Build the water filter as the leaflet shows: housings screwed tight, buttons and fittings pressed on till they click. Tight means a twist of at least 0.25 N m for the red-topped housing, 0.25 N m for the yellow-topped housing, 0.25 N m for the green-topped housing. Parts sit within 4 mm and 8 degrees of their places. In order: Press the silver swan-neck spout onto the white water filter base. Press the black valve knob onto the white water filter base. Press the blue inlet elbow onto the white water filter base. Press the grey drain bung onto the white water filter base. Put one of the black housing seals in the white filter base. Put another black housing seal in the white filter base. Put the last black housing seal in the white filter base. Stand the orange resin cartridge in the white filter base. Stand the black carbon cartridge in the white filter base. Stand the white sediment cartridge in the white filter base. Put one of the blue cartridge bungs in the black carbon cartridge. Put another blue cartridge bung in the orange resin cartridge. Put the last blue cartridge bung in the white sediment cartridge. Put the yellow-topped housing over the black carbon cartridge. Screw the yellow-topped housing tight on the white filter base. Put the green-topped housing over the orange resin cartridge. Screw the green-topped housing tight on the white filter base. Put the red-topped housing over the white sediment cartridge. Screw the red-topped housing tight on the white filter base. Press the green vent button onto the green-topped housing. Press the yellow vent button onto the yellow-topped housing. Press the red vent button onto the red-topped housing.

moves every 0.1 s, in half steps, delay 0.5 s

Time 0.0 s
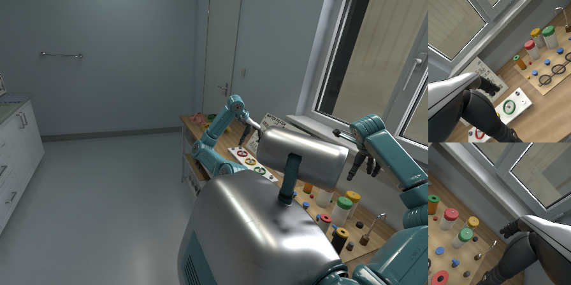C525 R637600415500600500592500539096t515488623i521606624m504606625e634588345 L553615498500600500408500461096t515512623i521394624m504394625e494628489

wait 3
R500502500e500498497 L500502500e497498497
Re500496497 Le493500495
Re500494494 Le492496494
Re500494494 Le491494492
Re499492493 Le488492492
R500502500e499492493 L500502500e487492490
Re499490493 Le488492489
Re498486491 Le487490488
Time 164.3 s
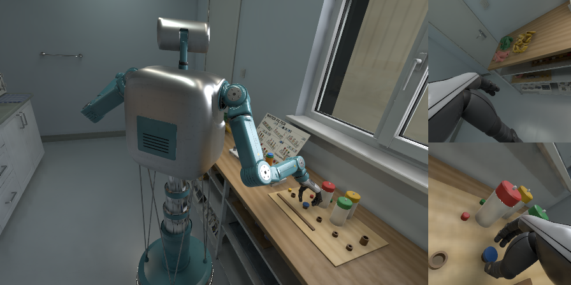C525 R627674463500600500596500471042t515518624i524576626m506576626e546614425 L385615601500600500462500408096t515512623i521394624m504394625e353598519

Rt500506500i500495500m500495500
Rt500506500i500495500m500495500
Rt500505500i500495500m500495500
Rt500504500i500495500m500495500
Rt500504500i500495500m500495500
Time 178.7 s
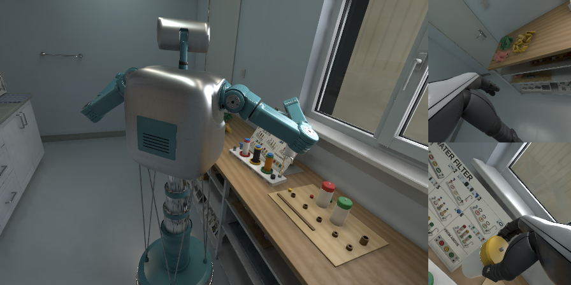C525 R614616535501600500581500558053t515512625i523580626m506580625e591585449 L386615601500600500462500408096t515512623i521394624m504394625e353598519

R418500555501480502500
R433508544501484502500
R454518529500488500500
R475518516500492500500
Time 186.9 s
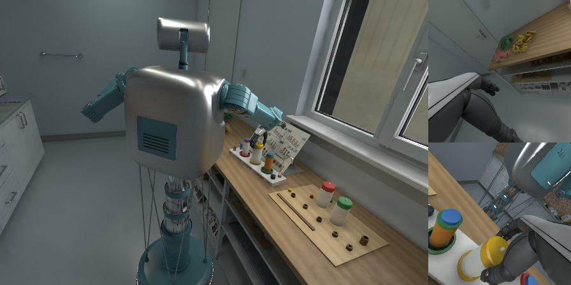C525 R579647558500600500413500451067t515506625i524588626m506587626e574587510 L386615601500600500462500408096t515512623i521394624m504394625e353598519

R500500500500506500500t500504500i500496500m500495500
Rt500504500i500496500m500495500
R500500500500504500500t501505499m500497499
R500500500500512500500t502520497i499490499m500491498
R500500500500548500500t503534493i498483498m500485496
R500500500500584500500i498484497
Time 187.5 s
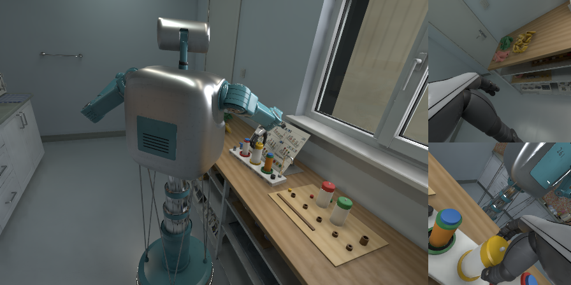C525 R579647558500600500412500453057t515511625i524582626m506583626e574588510 L385615601500600500462500408096t515512623i521394624m504394625e353598519

R499500498502602499500t502530494i499483498m499485497
R499500498502608499500t502525495i499486498m499487497
R500502500501608502500t502520497i499489499m500490498
R500502500501608502500t502516498i499492499m500492499
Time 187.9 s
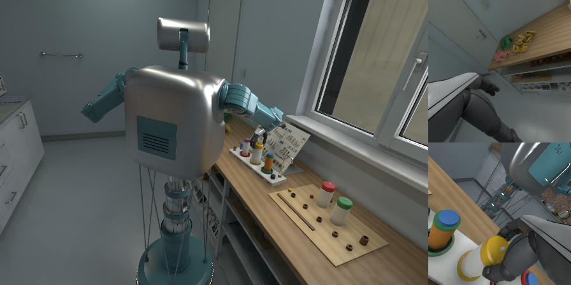C525 R579647558500600500408500461053t515513624i524581626m506581625e576590506 L385615601500600500462500408096t515512623i521394624m504394625e353598519

R500502500501608502500t502513499i499493499m500494499
R500502500502608499500t502511499i499494499m500495499
R500502500502608499500t502509499i499495499
R499502498503608500500e466538451
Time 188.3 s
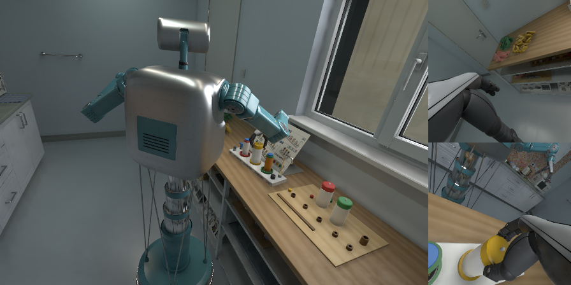C525 R579647558501600500406501535052t514513624i524580626m506580625e581599484 L386615601500600500462500408096t515512623i521394624m504394625e353598519

R499500498503606500500t502512499i499493500m500494499
R500500500500608500500t502515499i499492500m500493499
R498500501500608500500t503516498i499491499m500492498e418560528
R498500501500608497500t502516498
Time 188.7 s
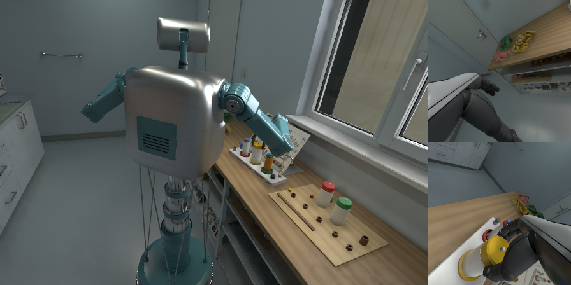C525 R579647558501600499459501591053t515512624i524581625m506580625e579605466 L385615601500600500462500408096t515512623i521394624m504394625e353598519

R498500501500608497500
R498500501499610498500t502515498m500492499
R498500501499608498500
R498498501499608498500e436498594
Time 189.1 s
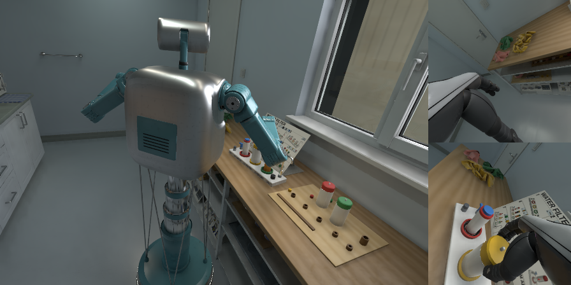C525 R579647558499600500536500593053t515512624i524581626m506580625e566616465 L386615601500600500462500408096t515512623i521394624m504394625e353598519

R498498501499608498500
R498498501499608498500t502514499i500493500m500494499
R500496503499608498500e432460608
R500496503499608498500e419442617
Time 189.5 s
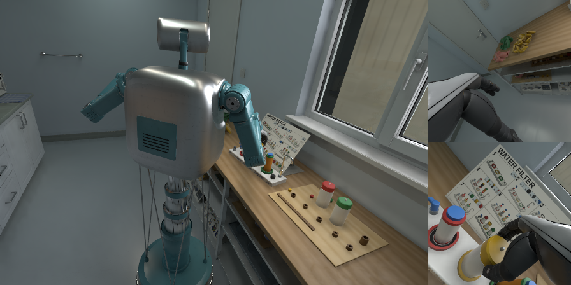C525 R579647558499600501592500539053t515512624i524580625m506580625e549623481 L385615601500600500462500408096t515512623i521394624m504394625e353598519

R498496501499608498500i499495499m500495499e433420618
R497498503497600500500t504515499e465412604
R495498504497560500500t504514499m500496499
R495496504497520500500
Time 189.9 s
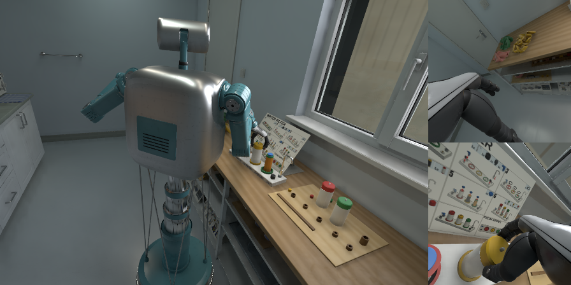C525 R580647558500600501592501462053t515511624i524579625m506579625e536618502 L385615601500600500462500408096t515512623i521394624m504394625e353598519

R497496503499504498500t503515499i499493500m500494499
Rt502516498
Ri499492499m500493498
Rt502515498
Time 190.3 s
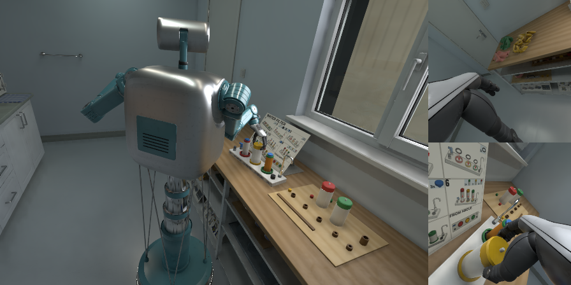C525 R579648558500600501542501409053t514511624i524580625m506580625e528604521 L385615601500600500462500408096t515512623i521394624m504394625e353599519

hold
Rt502513499
R498494501e494494505
hold
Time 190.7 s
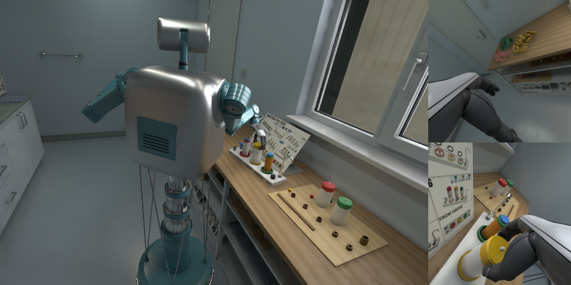C525 R579648558500600500539500408053t515513624i524581626m506581626e528603521 L386615601500600500462500408096t515512623i521394624m504394625e353598519

hold
hold
R501494502500498500500t500507500i500496500m500496500
R500494500500496500500t500499500i500499500m500499500
R498494501499494498500i500501500m500501500
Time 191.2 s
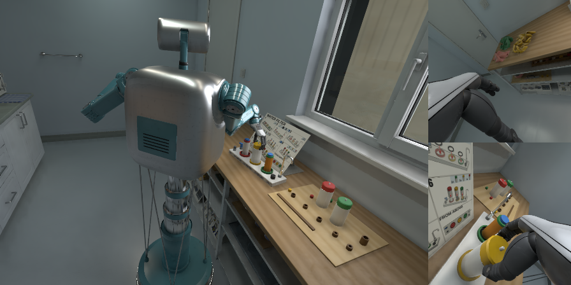C525 R579647558500600500539500408053t516513625i524581625m507581625e527603522 L386615601500600500462500408096t515512623i521394624m504394625e353598519

R501496502499488498500t500499500i500502500m500502500e501510492
R503498500500454500500t500498500i500502500m500502500e505542459
R503500500500416500500t500497500i500502500m500502500e518574419
R500502500500396500500t500495500i500504500m500504500e545580396
R499502498498392501500e568566389
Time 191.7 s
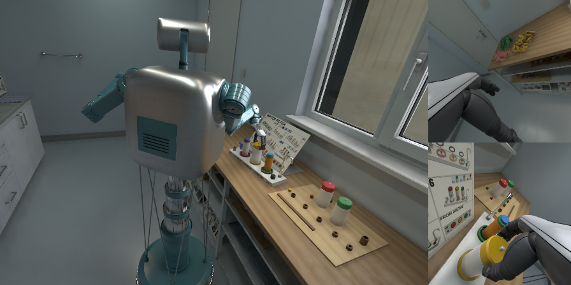C525 R579647558500600500541500409055t516511625i524582625m506581626e526603522 L386615601500600500462500408096t515512623i521394624m504394625e353598519

R497504500497390503500t499498500e569548390
R497504500498392501500
R500500500500392503500e564520400
R502498499500392503500
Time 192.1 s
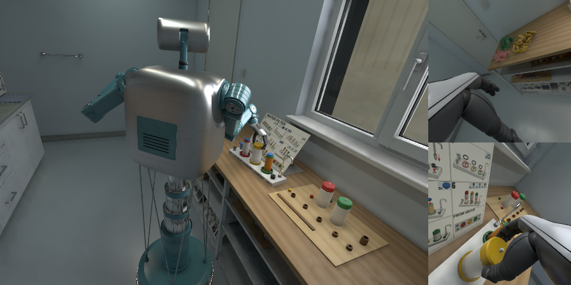C525 R579646558501600500575499434060t516509625i524585625m506584626e531615507 L385615601500600500462500408096t515512623i521394624m504394625e353598519

R503500497500392503500e579492408
R503500500501394502500
R503500500501394502500
R503498500500392503500
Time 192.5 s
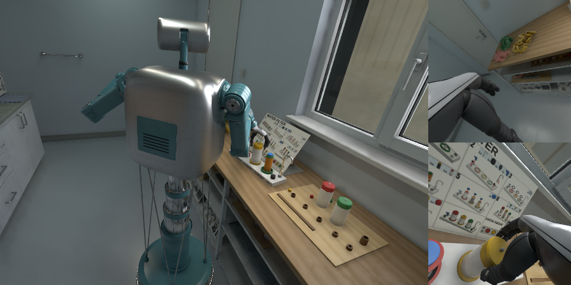C525 R579647558501600499600499508066t515506625i524587625m506587626e545623485 L385615601500600500462500408096t515512623i521394624m504394625e353598519

R504498499501392504500
R506496500503394503500
R507496499503394503500
R507496502500394503500e545454538
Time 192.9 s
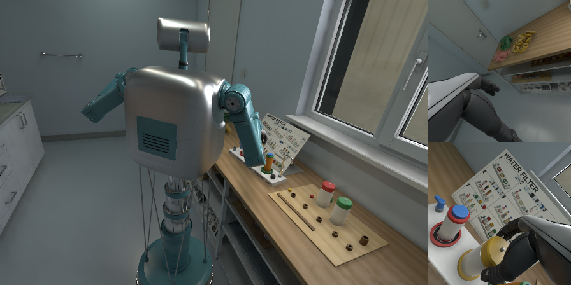C525 R579647558501600499564500577066t515506625i524587625m506587626e561619469 L386615601500600500462500408096t515512623i521394624m504394625e353598519

R508496503500394503500
R505496503500394503500
R504496502500394503500
R501496502501392502500
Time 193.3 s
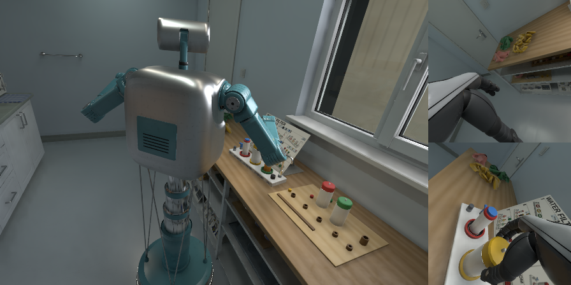C525 R578647558501600499489501599066t515506625i524587625m506587626e577607465 L386615601500600500462500408096t515512623i521394624m504394625e353598519

R501498502501392502500
R501498502500392500500
R501498502499394498500
R501496502499400498500
